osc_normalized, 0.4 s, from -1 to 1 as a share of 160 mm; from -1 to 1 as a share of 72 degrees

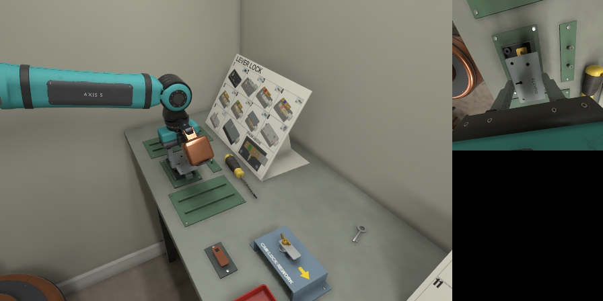R 690 -354 54, 0 -1 -100, 89 -46 1, 58. Camera 190 -865 574, 68 47 -57, 56 -83 -2

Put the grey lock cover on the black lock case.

[0.012, 0.053, -0.016, 0.001, 0.003, -0.003, 0.13]
